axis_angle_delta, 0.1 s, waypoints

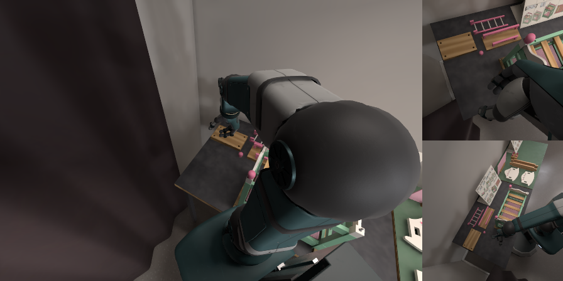R 418 -91 400, 43 48 -77, -27 -74 -61, 38, tips 15 20 124, 21 73 125, 4 73 126. Base. Camera 11 138 895, 57 -29 -77, -45 -89 0

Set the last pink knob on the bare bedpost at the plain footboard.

position: -0.2 0.0 0.1; rotation: -0.71 -0.70 0.14 0.4; thumb: 0.0 0.0 0.0; index: 0.0 0.1 0.0; middle: 0.0 0.0 0.0
base: 1.3 0.0 -1.8
